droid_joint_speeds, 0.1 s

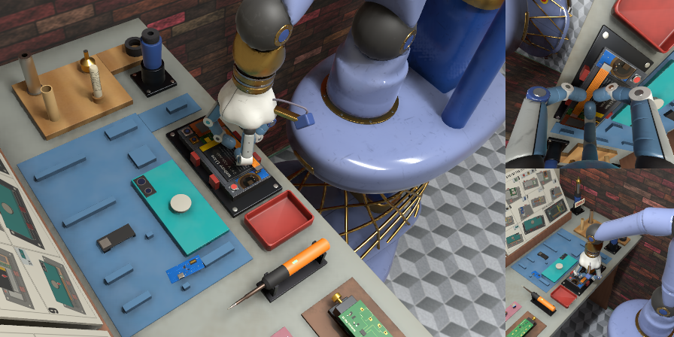R joints -10 2 -6 129 -1 46 5, 391 26 31, 7 0 -100, 100 0 7, 12, tips 0 -14 132, 12 7 132, -12 7 132. Torso joints 372. Camera 760 442 707, -43 -44 -79, -79 60 10

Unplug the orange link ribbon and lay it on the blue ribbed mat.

[0.00, -0.04, 0.00, -0.03, -0.01, 0.07, 0.01, 0.93, 0.000, 0.000, 0.000, 0.000, 0.000, 0.000, 0.000, 0.000, 0.000, 0.000]
